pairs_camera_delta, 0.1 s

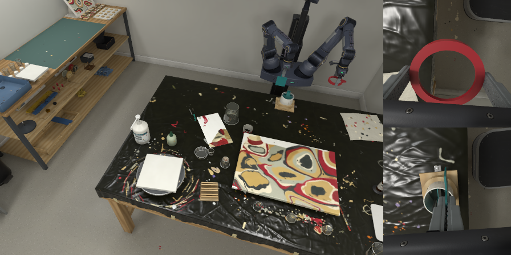R 700 -403 1958, 0 67 74, 29 -71 64, 2. L 1122 -370 1997, 1 68 74, 28 -71 65, 105. Base. Camera 1441, -1 -68 -74

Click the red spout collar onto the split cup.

R: position x=+35 y=+39 z=-26 rotation rx=-0.5 ry=-0.2 rz=-0.1 grip=-2 | L: position x=+0 y=+0 z=+0 grip=-10 | base forward=+0 left=+0 turn_left=+0.0
